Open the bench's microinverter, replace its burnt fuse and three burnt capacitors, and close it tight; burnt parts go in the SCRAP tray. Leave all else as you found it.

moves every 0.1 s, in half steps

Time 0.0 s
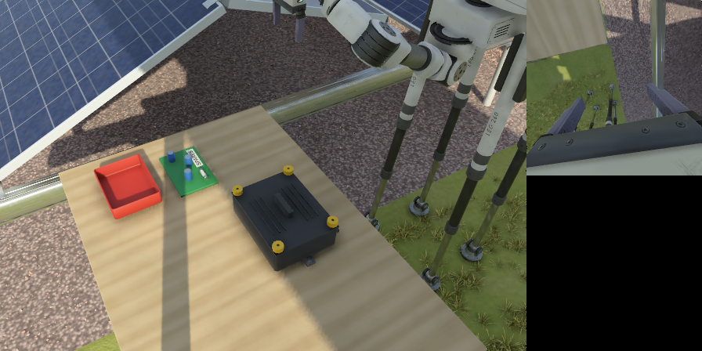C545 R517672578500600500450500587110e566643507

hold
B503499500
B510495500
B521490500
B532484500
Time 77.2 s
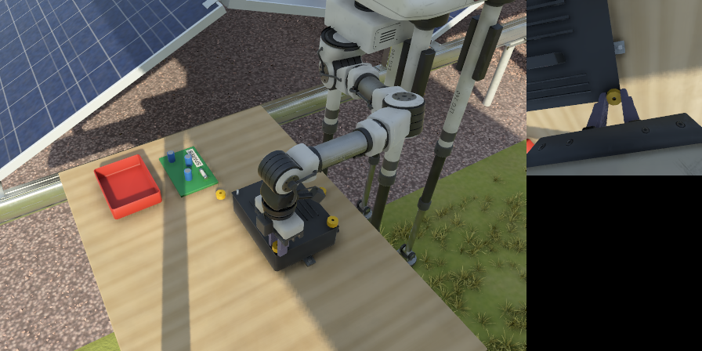C545 R504712406500600500563500422023e576662461

R501500501499378501500
R500500503500378500500
R500500503500376500500
R500500503499376499500
R500500503499378499500
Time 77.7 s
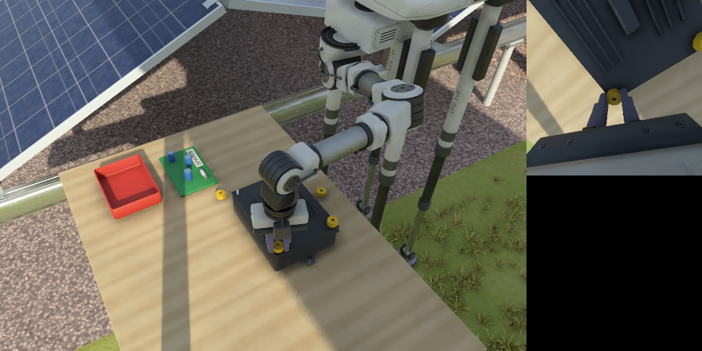C545 R505712406500600500597500523023e576658462

R500500503499378499500
R500500503499378499500
R500500503499378499500e499490504
R500500503499378499500e501506499
R499500501500384500510
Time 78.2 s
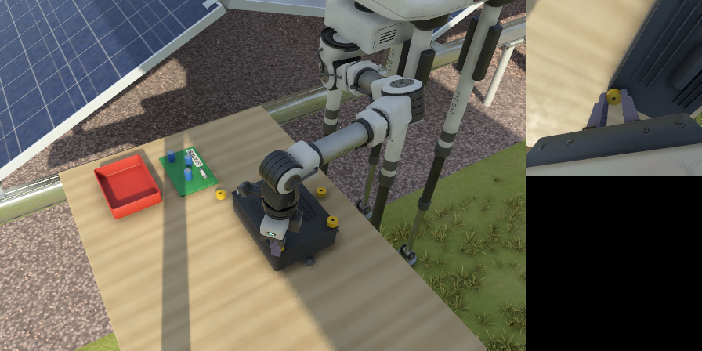C545 R505712406500600500523500597023e576655463

R499500501500426500509
hold
R499500501500496500500
hold
hold
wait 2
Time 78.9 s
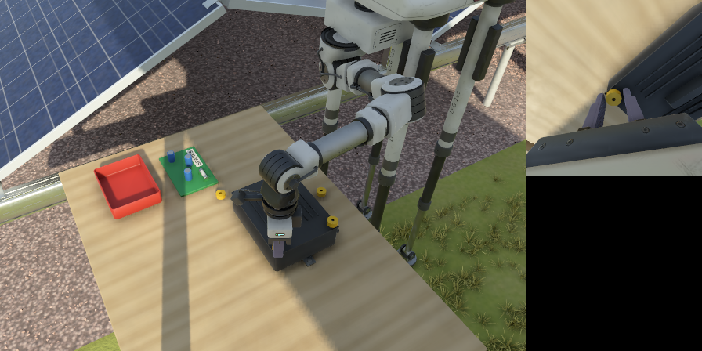C545 R504712406500600500501500600032e576654464

R500502500500550500500
R500502500500600500500
R500500500499620499500
R500500500499622499500
R500500500500622500500
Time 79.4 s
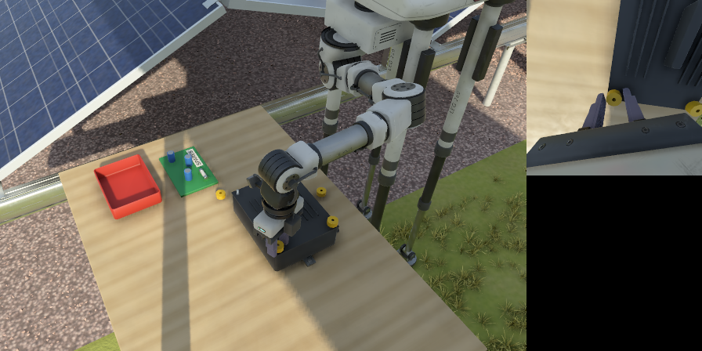C545 R505712406500600499563500577032e576658463

R500500500501622499500
R500500500500622500500
R500500500500624500500
R500500500500624500500
R500500500500622500500
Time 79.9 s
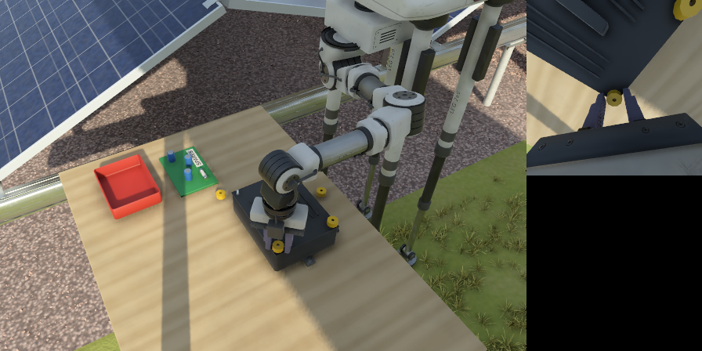C545 R505712406500600500597500476032e577662461

R500500500500622500500
R500500500500622500500
R500500500500622500500
R500500500500622500500
R500500500500622500500
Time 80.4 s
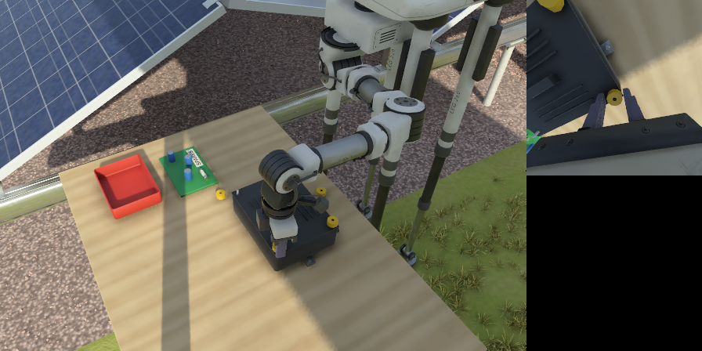C545 R505712406500600500511500401032e577666461

R500500500499622499500
R500500500499622499500
R500500500500624500500
R500500500501624499500
R500500500501622499500
